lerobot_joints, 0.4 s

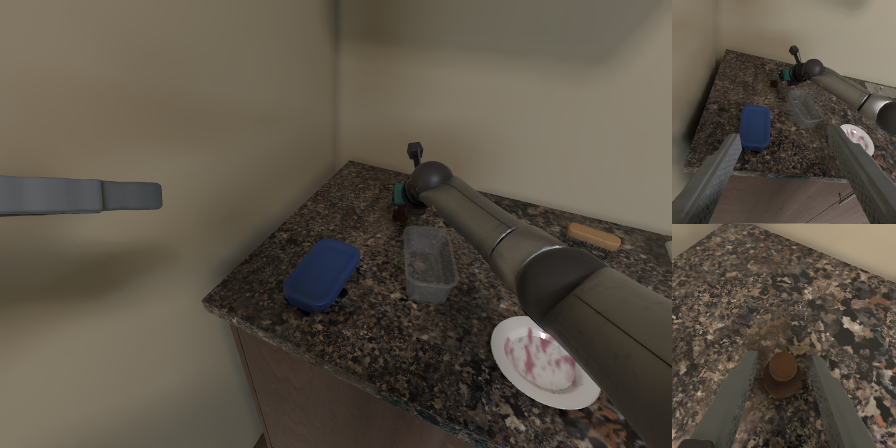R joints 53 31 -38 48 -152 45 29, 666 -368 951, 69 -20 -69, -30 -95 -2, 48. L joints 43 51 -6 143 -92 77 38, 340 70 1258, 49 -74 -46, -67 -66 35, 80. Torso joints 333. Camera 93 -26 1396, 75 -24 -61, -30 -95 0
{"right_j1.pos": 52.5, "right_j2.pos": 31.0, "right_j3.pos": -38.1, "right_j4.pos": 48.1, "right_j5.pos": -152.1, "right_j6.pos": 45.5, "right_j7.pos": 29.2, "right_grip.pos": 60, "left_j1.pos": 42.8, "left_j2.pos": 51.4, "left_j3.pos": -6.1, "left_j4.pos": 142.8, "left_j5.pos": -91.7, "left_j6.pos": 77.2, "left_j7.pos": 38.2, "left_grip.pos": 100, "t1.pos": 332.7}

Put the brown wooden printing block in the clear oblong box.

{"right_j1.pos": 52.8, "right_j2.pos": 30.6, "right_j3.pos": -38.3, "right_j4.pos": 47.0, "right_j5.pos": -152.1, "right_j6.pos": 44.8, "right_j7.pos": 28.9, "right_grip.pos": 10, "left_j1.pos": 42.8, "left_j2.pos": 51.4, "left_j3.pos": -6.1, "left_j4.pos": 142.8, "left_j5.pos": -91.7, "left_j6.pos": 77.2, "left_j7.pos": 38.1, "left_grip.pos": 100, "t1.pos": 332.7}
